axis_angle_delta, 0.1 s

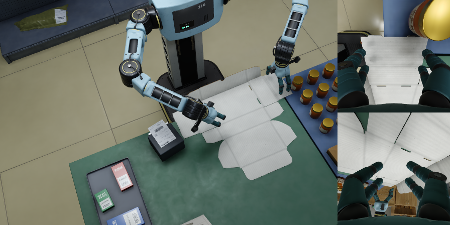R 545 -98 871, -14 49 -86, -91 -41 -8, 43, tips 18 -28 131, 19 32 131, -19 31 132, -19 -31 132. L 473 250 818, 0 -1 -100, 100 -1 0, 104, tips 19 61 131, 19 -60 131, -19 -60 131, -19 60 131. Base. Camera 1303 -438 2368, -50 9 -86, 37 92 -12

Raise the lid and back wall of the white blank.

right position: 1.7 -2.1 1.1; rotation: 0.30 0.43 -0.85 20.6; gripper: 3.7; thumb: 0.0 0.2 0.0; index: 0.0 -0.6 0.0; middle: 0.0 -0.6 0.0; ring: 0.0 0.5 0.0
left position: 0.1 0.2 -2.6; rotation: 0.66 0.63 -0.41 0.5; gripper: 10.4; thumb: 0.0 -0.1 0.0; index: 0.0 -0.1 0.0; middle: 0.0 0.0 0.0; ring: 0.0 0.0 0.0
base: 0.0 0.0 0.0
